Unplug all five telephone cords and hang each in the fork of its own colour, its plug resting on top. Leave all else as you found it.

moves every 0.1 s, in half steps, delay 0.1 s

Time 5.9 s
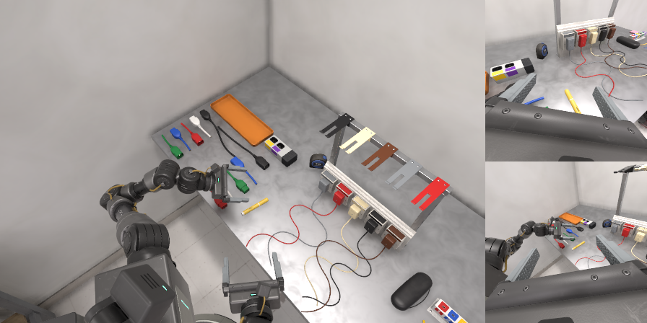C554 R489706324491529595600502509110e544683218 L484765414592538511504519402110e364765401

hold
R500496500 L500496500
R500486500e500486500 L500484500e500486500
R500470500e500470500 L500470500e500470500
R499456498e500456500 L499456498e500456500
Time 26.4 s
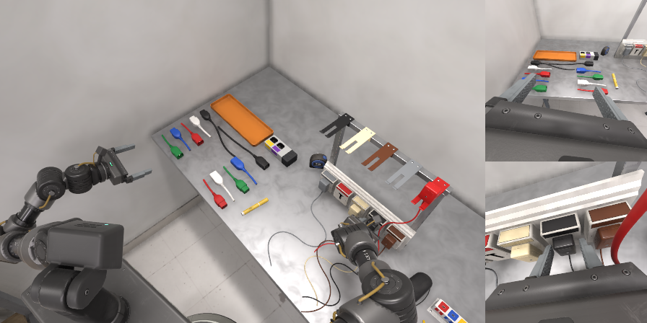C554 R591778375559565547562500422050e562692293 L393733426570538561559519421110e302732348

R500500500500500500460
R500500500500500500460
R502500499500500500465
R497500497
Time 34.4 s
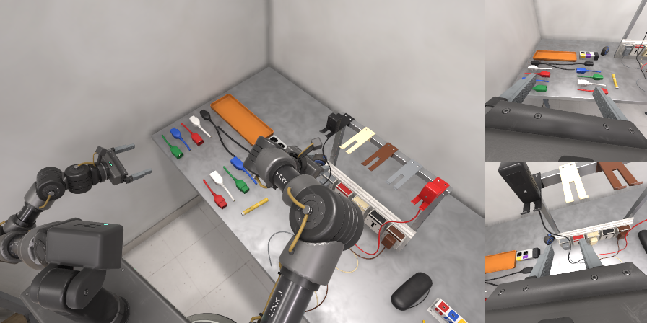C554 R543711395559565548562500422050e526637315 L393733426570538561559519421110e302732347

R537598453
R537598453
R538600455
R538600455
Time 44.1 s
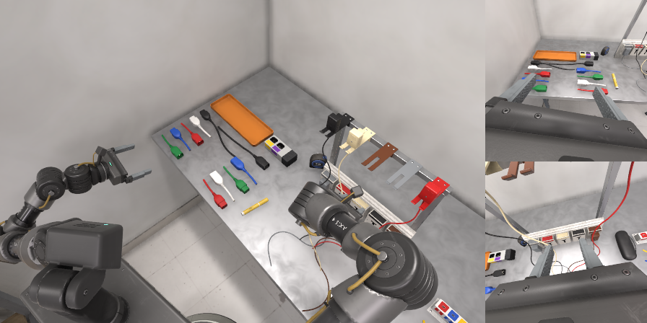C554 R565724365559565547563500422050e552641293 L393733426570538561559519421110e302732347

R546584440e563576447
R546582440498500501500e562588440
R542580441e557588431
R540574445
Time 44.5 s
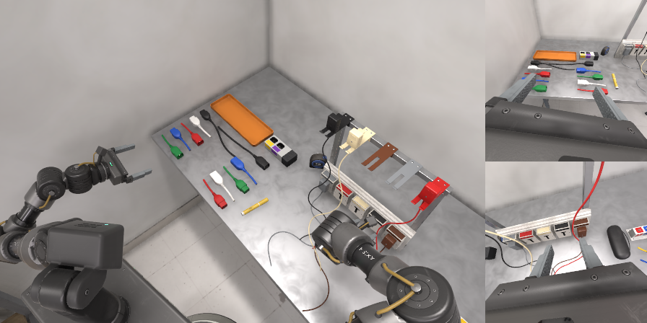C554 R575741353559566547563500422050e564656283 L393733426570538561559519421110e302732347

R534564453
R526548465
R518532477e516534463
R508516488501500502500e511522475
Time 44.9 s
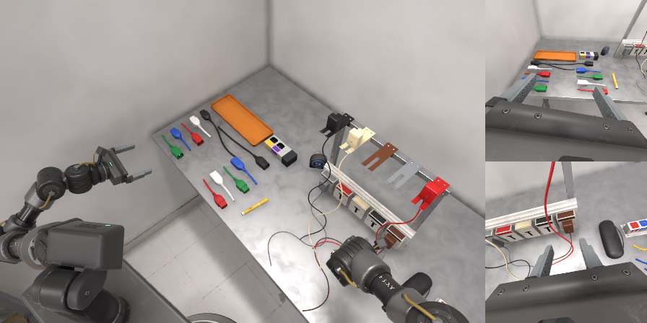C554 R581753344559566547563500422050e571669271 L393733426570538561559519421110e301732348

R503506495e505508491
Re502500499
hold
hold
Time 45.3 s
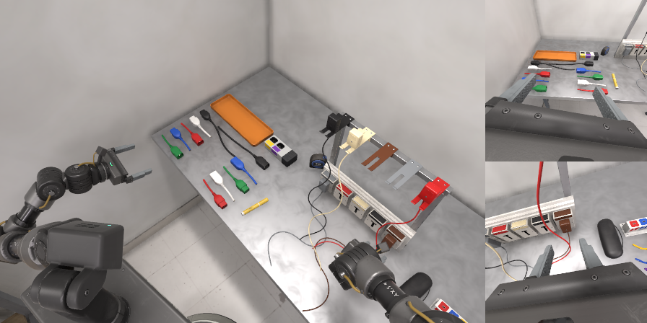C554 R582754343558566547562500422050e573671268 L393733426570538561559519421110e302732347

R516506491
R536516483
R554532486e515534456
R563542497e512550458
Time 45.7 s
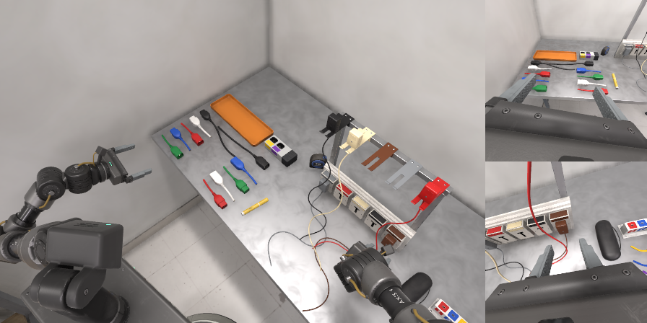C554 R587756342558566547562500422050e574673264 L393733426570538561559519421110e301732348

R563552515500500500500e504552483
R555558532e500548513
R540554547
R524548553
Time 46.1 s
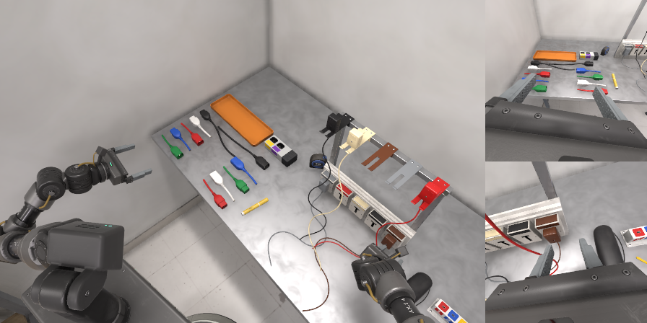C554 R599767345558567546562500422050e575682261 L393733426570538561559519421110e301732348

R504530554
R489518549
R492516540
R507522530
